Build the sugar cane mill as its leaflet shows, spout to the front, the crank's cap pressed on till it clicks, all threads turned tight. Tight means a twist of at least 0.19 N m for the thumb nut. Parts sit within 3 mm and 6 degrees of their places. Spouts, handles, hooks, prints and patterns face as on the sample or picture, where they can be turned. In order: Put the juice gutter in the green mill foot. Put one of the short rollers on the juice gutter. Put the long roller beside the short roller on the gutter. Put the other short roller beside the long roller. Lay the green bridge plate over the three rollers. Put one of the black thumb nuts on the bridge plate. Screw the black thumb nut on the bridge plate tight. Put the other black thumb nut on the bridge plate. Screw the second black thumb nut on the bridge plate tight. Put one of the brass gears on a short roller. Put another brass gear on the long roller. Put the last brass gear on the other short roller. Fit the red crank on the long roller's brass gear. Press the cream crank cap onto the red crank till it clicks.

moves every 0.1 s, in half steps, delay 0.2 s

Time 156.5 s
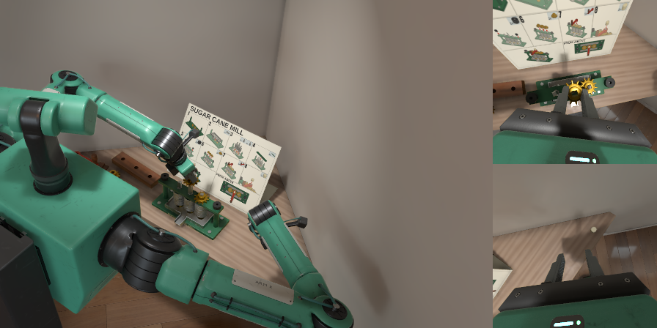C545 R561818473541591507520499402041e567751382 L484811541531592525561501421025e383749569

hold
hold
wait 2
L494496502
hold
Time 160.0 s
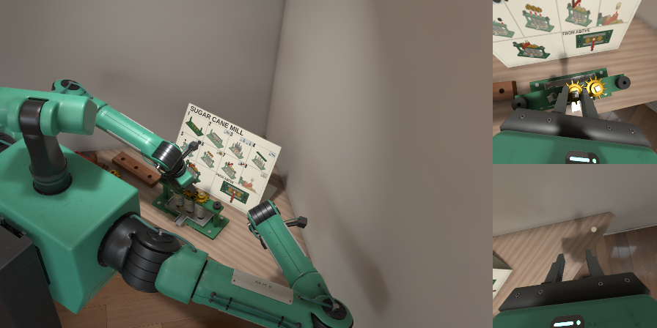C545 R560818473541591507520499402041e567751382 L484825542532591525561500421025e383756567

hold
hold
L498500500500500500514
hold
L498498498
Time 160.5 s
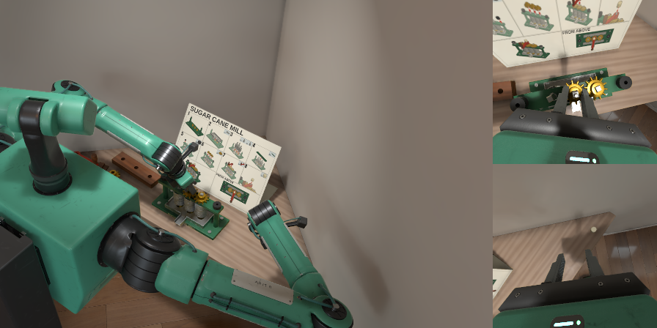C545 R560818472541591508520499402041e567751382 L483826542532591525561500420025e383757567

hold
hold
hold
hold
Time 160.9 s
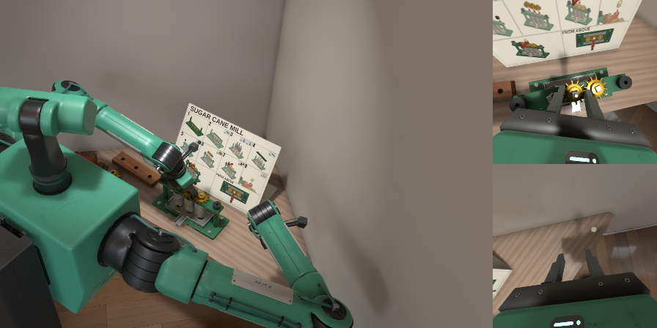C545 R560818473541591508520499402041e567751382 L484826542532591525561500420039e383757567

hold
L496478500
L496456500
L494442502
L486442505500498500500
L459462518500494500500e465472510
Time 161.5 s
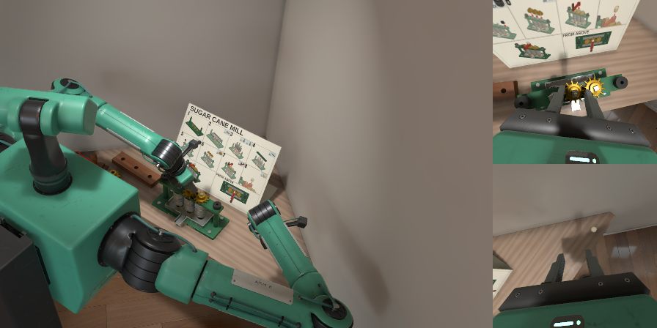C545 R561818473541591507520499402041e567751382 L483821542532591525561500420039e383755568

L432488533500492500500
L414508544500492500500
L408520546500490500500
L408528546500490500500e408504496
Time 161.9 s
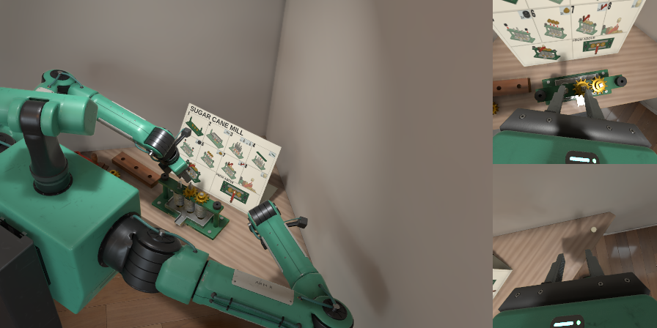C545 R561818472540591508520499402041e567751382 L475813546531591526564500423039e374749570

L410532544500490500509e410500492
L410532544500490500500e408498488
L410532546502490500500
L410534546502490500500
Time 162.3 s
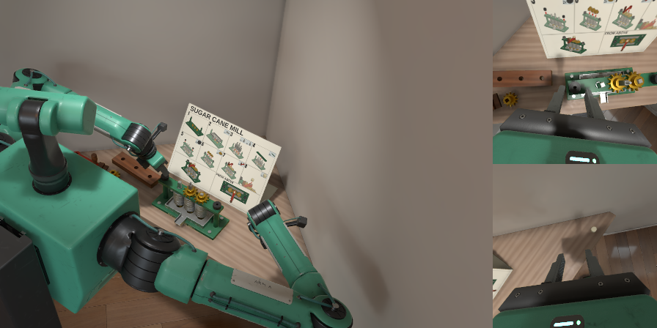C545 R560818473541591508520499402041e567751382 L455819556529591528569500428048e352750569

L412536544500490500500
L412536544500490500500e425494474
L412538544500492500500
L414540544500492500500
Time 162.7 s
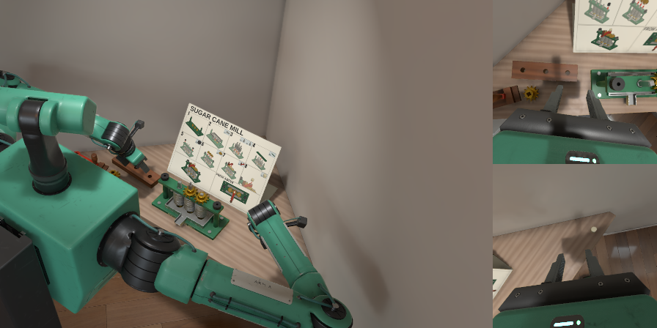C545 R560818473541591508520499402041e567751382 L436827567527591531574500433048e332751564

L418544542500490500500
L426546537500492500500
L439546529500494502500e473502483
L459538518502496502500e492502494
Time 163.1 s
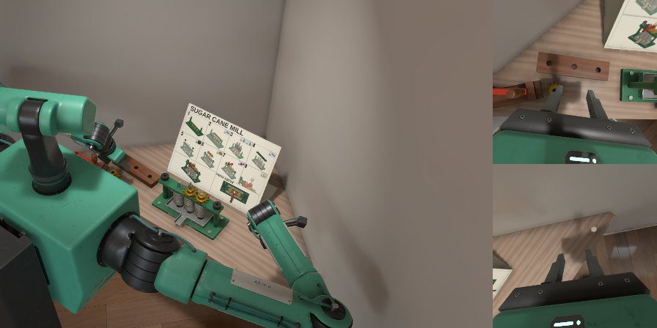C545 R560818473541591508520499402041e567751382 L417837576525591532579500438048e317750558

L480528509502496500500
L494514504
hold
hold
